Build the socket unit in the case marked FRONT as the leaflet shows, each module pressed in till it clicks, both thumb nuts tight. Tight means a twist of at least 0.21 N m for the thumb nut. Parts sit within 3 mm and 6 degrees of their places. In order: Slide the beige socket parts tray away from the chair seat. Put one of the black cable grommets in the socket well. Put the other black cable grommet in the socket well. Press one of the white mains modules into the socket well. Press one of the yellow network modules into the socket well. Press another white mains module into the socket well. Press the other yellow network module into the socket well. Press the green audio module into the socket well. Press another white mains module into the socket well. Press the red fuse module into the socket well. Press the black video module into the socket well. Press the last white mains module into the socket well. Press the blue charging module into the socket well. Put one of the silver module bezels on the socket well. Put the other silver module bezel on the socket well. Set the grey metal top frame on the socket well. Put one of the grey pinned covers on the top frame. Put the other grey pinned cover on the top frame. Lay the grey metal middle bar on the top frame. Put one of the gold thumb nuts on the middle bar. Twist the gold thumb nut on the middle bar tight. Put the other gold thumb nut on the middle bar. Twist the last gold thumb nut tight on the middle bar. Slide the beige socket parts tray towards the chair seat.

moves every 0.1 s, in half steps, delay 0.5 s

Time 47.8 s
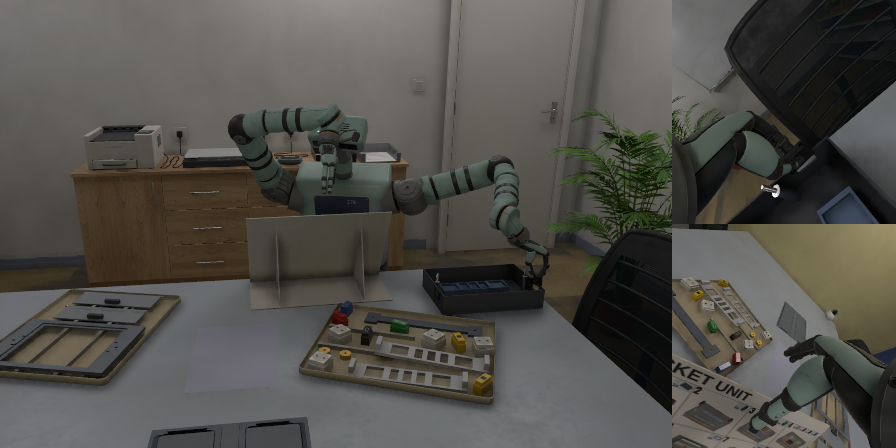C518 R496596635500600500486500401081t513490603i518589604m503590605e429563685 L648663628505599490401504488007t512471604i517452605m503451605e635599701

L498506501
L500508503
L500506503
L498506501
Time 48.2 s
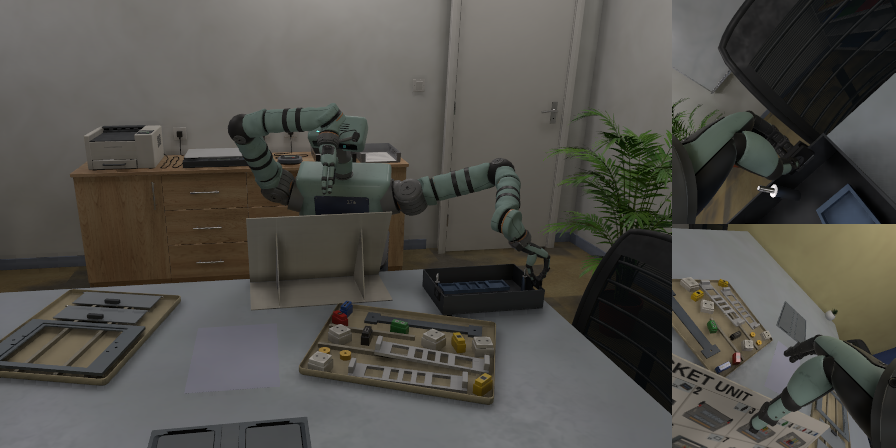C518 R496597635500600500486500401081t513490603i518589604m503590605e429563685 L648665628504600497401504488007t512471604i517452605m503451605e635601698

L498506501
L500502503
hold
hold
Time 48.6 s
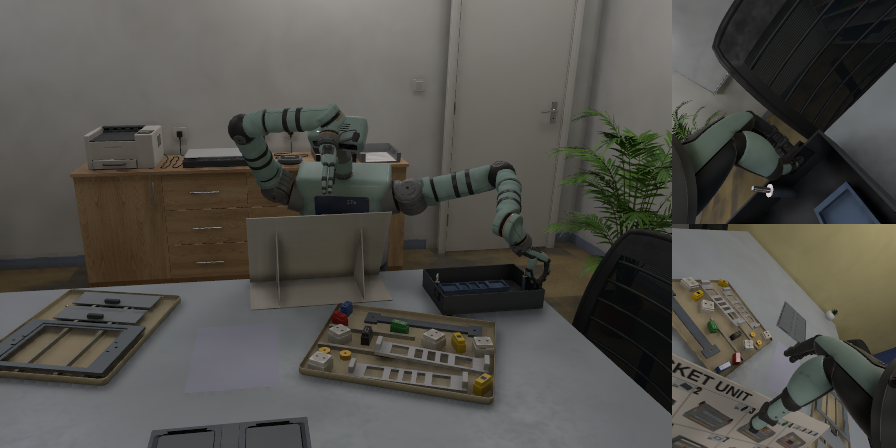C518 R496597635500600500486500401081t513490603i518589604m503590605e429563685 L648667628504600501401504488007t512471604i517452605m503451605e635603696

Lt501488496i500508497m500504498
Lt500496499i500503499m500501500
Lt500501500i500499500m500499500
Lt500501500i500499500m500499500
